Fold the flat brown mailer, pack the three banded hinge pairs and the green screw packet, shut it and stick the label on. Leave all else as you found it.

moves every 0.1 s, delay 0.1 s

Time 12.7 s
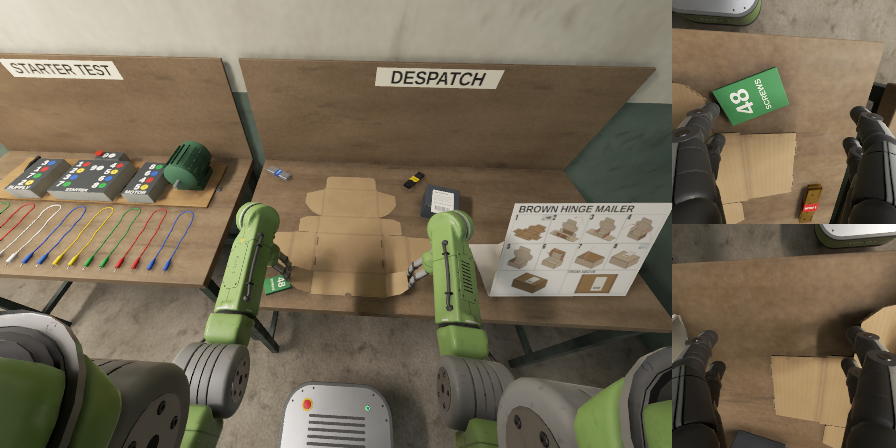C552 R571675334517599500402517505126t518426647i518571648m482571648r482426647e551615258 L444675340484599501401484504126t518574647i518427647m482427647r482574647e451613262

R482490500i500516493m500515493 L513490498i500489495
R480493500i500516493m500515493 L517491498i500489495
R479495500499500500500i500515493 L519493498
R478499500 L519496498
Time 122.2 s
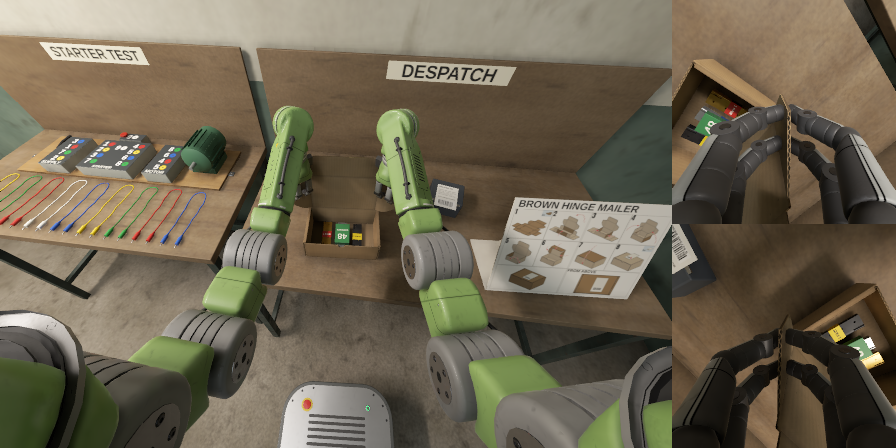C552 R539643388511599512433516428000t519495646i518507645m482507645r482495646e542598304 L469644391491599513439485578000t519507646i518494645m482493646r482506645e461605310

R490499490500531505500 L509499489500469495500
R489499491500530506500 L510499491500469494500
R489499492500530506500 L510499492499470494500
R489499494501530507500 L510498493500470494500
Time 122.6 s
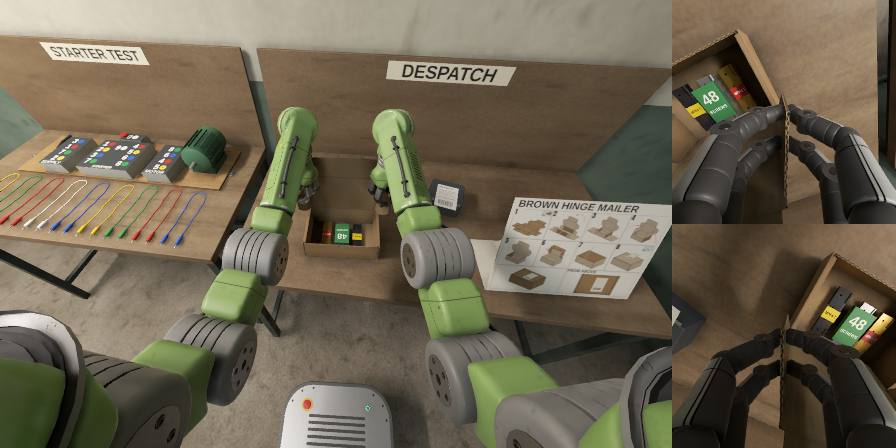C552 R536644384508599507407510465000t519495646i518507645m482507645r482495646e540594304 L472644387493599508410490543000t519507645i518494645m482493646r482506645e462603308

R489499496502529507500 L510498495500471493500
R489499496502525506500 L509499495501474494500
R491500496502520504500 L507499496502479496500
R493501495504514502500 L505500494505485498500
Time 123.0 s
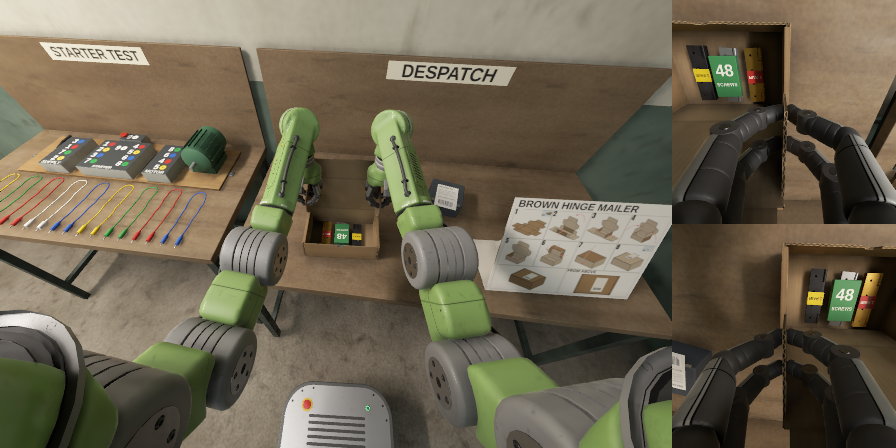C552 R531644383503600507400503504000t519495646i518507645m482507645r482495646e540592302 L476644385498600507400498504000t519506645i518494645m482493646r482506645e463600307

R495502492508508501500e499504495 L503501492507492499500e500519486
R497505488511502500500e501528474 L501504488511498499500t499476485e500513492
R499507485515499500500 L500506485514501499500
R499510483518497499500 L499509482518503499500
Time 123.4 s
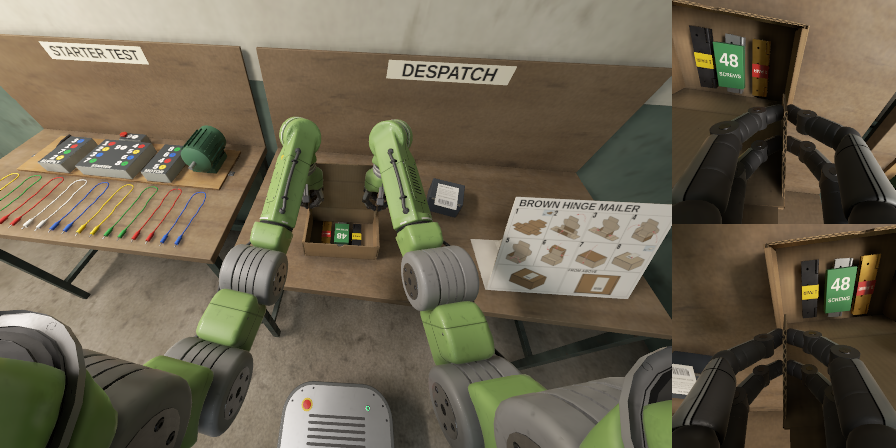C552 R530645381503599515401501515000t519495646i518507645m482507645r482495645e540596295 L477645383499599515400500493000t519506645i518494645m482493646r482506645e462605300

R499513482520497498500 L499512481521503500500
R499516482521497498500 L499514482522503500500
R500517483522498498500 L500515483522502500500
R500519484522498498500 L500517485522502500500
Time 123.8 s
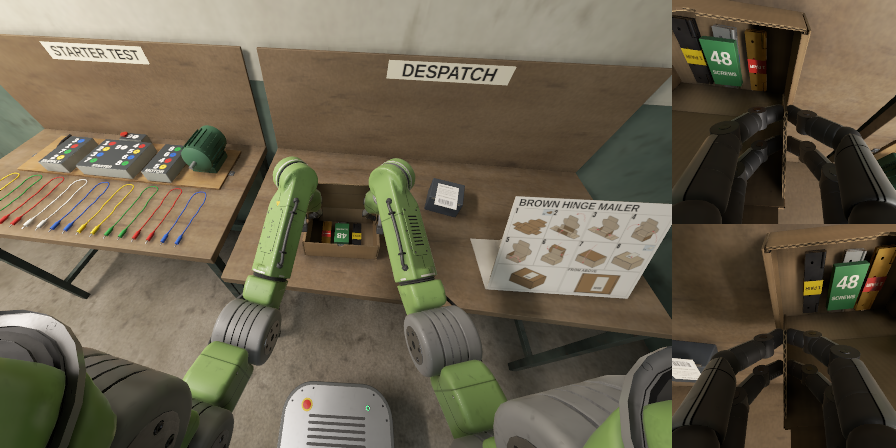C552 R530650375504589545401499512000t519495646i518507645m482507645r482495645e542613276 L477651377500589546400502497000t518506645i518494645m482494646r482506645e459621281

R500520486522498498500 L500518486522502500500
R500521488522498498500 L500518488521501500500
R500521490521499498500 L501518490521501500500
R500519492518499499500 L501516492519501500500
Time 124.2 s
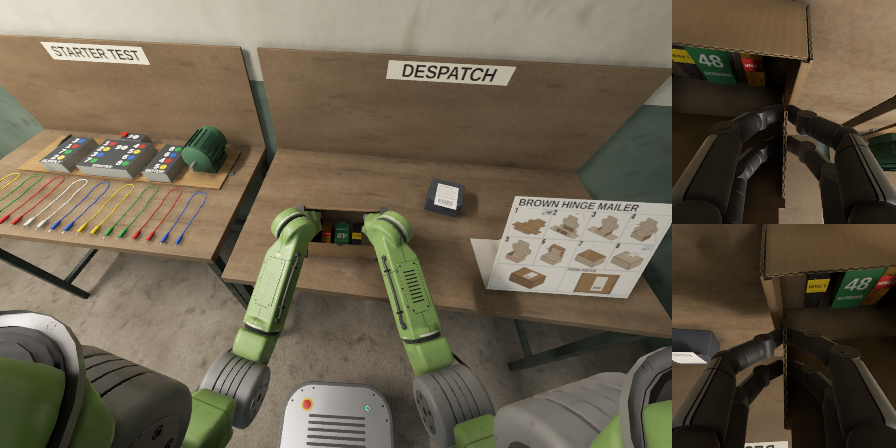C552 R530657371505571570401498510000t519495646i518508645m482507645r482495645e546626256 L476658373501571570400503498000t518506645i518494645m482494646r482506645e455634261

R500515494514499499500 L501512494514501500500
L501505496
R500501499500499500500 L501498499500501501500
R500494502493499500500 L501492502494501501500
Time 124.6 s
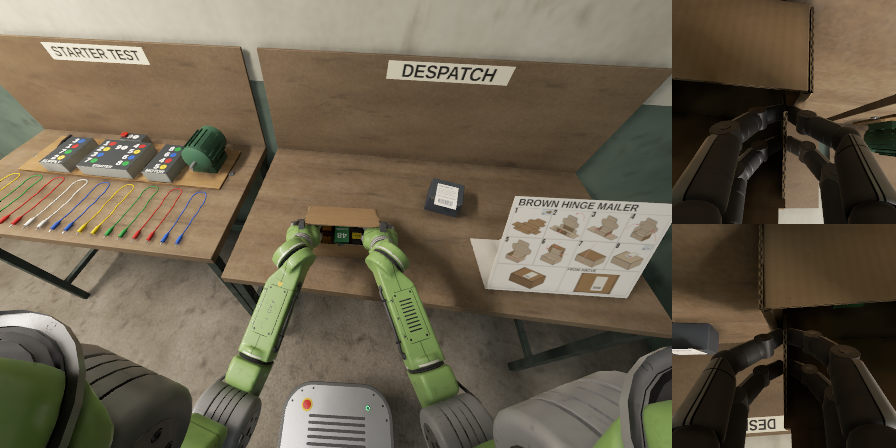C552 R530661369505560580400497509000t518495646i518508645m482507645r482495645e548631245 L476662371502560580400504499000t518506645i518494645m482494646r482506645e451638249

R500488504488500500500 L501486504488500501500
R500485506485500500500 L502483506485500502500
R501485508483499500500 L502482508484501502500
R501487506487499500500 L501484506487501501500
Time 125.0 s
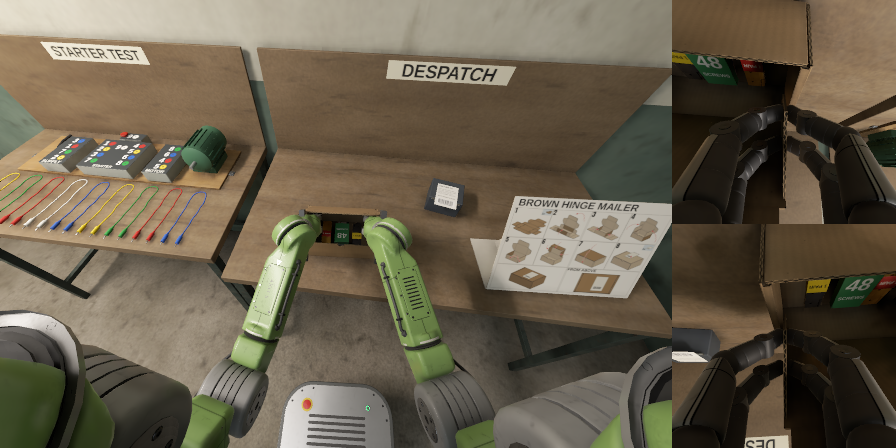C552 R530657371505573568401498510000t519495646i518508645m482507645r482495645e546627253 L477657373501573569400503498000t518506645i518494645m482494646r482506645e454635258

R500493502494499500500 L501490502493501501500
hold
L501497498
hold
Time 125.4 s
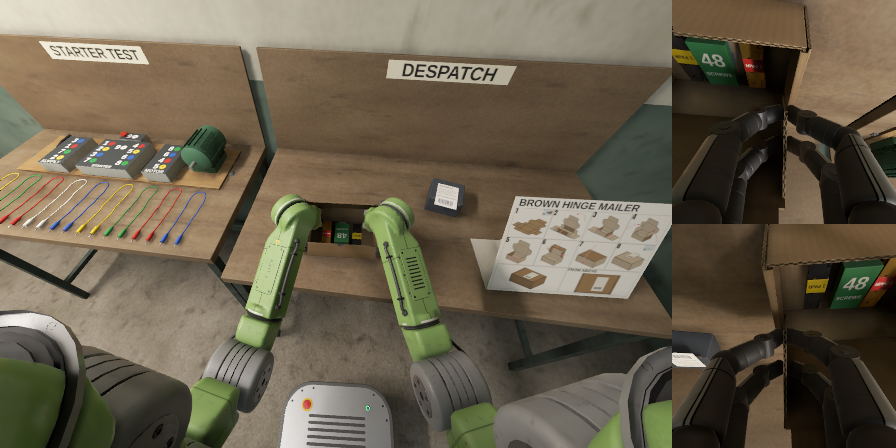C552 R530654371505579561400498510000t519495646i518508645m482507645r482495645e545623260 L476655374501579561400502498000t518506645i518494645m482494646r482506645e456631265

hold
Rt500514493i500481490m500480490r500519490 Lt500472481i500540469m500541466r500460469
Rt500499500i500499500m500499500r500501500 Lt500471480i500541467m500543464r500459467
Ri500501500m500501500r500499500 Lt500470480
Rt500499500i500501500m500501500r500499500
Rt500499499i500502499m500502499r500499499
Rt500498499i500502499m500502499r500499499
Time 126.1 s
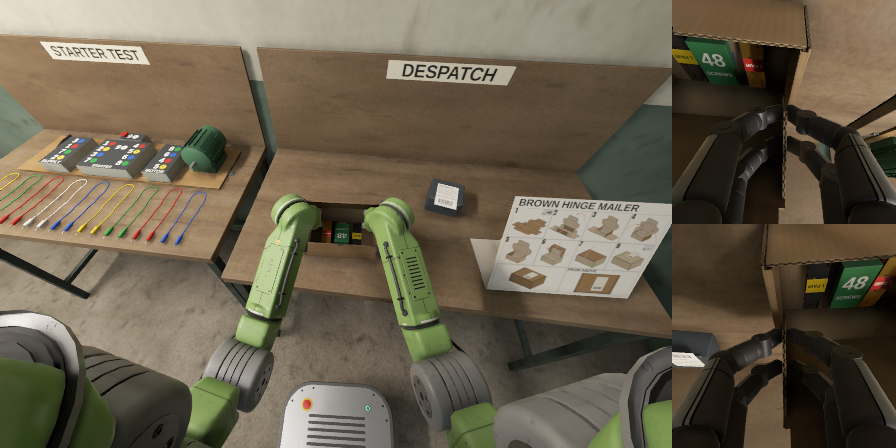C552 R530654371505579562400498510001t518493647i518509646m482509646r482492646e545623260 L477655374501579561400502498000t519506645i518494645m482494646r482506645e456631266

Rt500490500i500509500m500509500r500491500
R500499499500500500500t500482500i500514501m500514501r500483500
Rt500476499i500518501m500519501r500478500
Rt500479500i500520501m500520501r500480501
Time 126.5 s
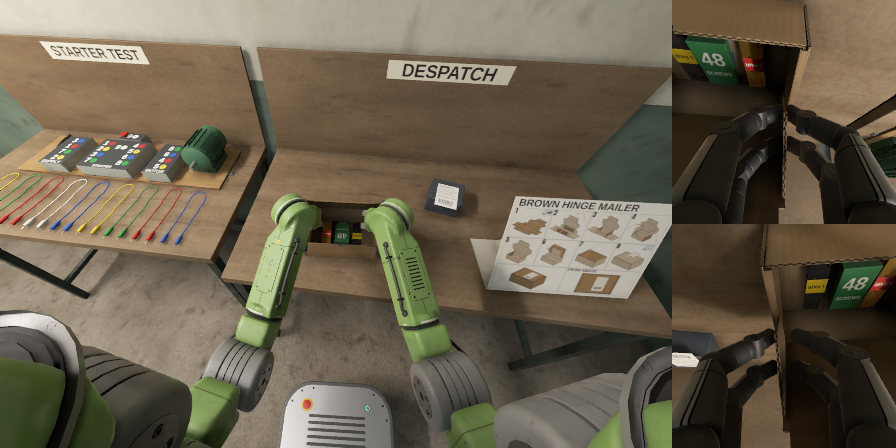C552 R530654371505579561400499509017t518483646i518516646m482516646r482485646e545623260 L477655374501579561400502498000t519506645i518494645m482494646r482506645e456631266

Rt500484500i500520500m500520500r500482500
Rt500488501i500518500m500518500r500484501
Ri500511500m500511500r500489500
hold
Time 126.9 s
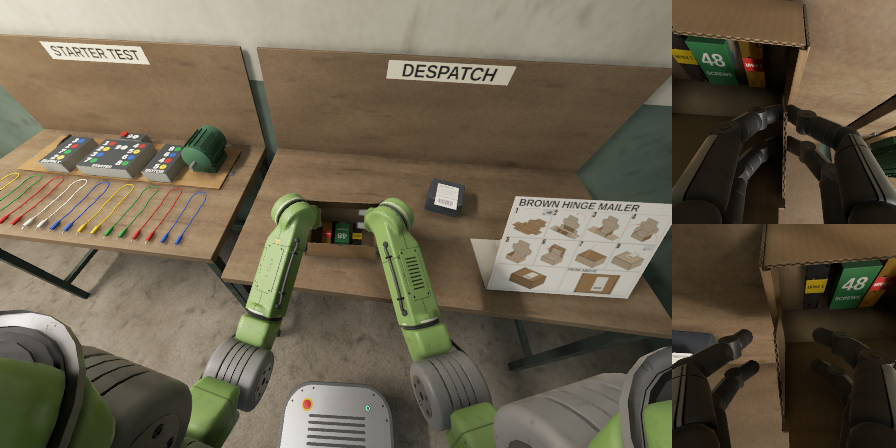C552 R530654371505579561400499509063t518460646i518539647m482539647r482462646e545623260 L477655374501579561400502499000t519506645i518494645m482494646r482506645e456631266

hold
hold
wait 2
R501498499 Lm500543463
hold
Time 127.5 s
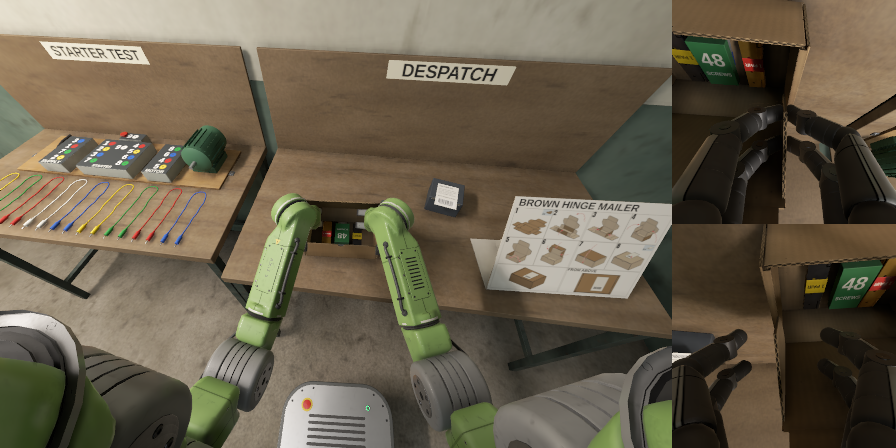C552 R530654371505579561400499509072t518456647i518544647m482544647r482456647e545623260 L477655374501579561400502499000t519506645i518494645m482494646r482506645e456631266

R500494495
R500487488
R503478482498500500500
R510472478495499499500
